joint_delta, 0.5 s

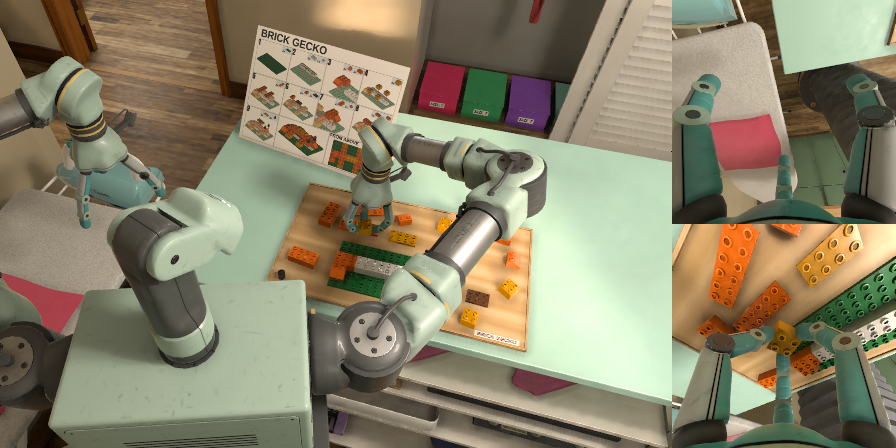R joints 100 50 -112 102 -107 86 24, 489 -274 65, -3 8 -100, -100 1 3, 30, tips 0 -21 145, 21 11 146, -21 11 146. L joints 108 45 -89 109 -116 122 -67, 450 218 235, 0 0 -100, 0 -100 0, 142, tips 0 82 147, 71 -41 147, -71 -41 147. Torso joints 373. Base. Camera -279 -141 970, 65 -6 -76, -7 -100 2

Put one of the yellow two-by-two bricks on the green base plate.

R490563517579483507714485t500510495i483492492m518491492 L500500499499500500499500 B500500500
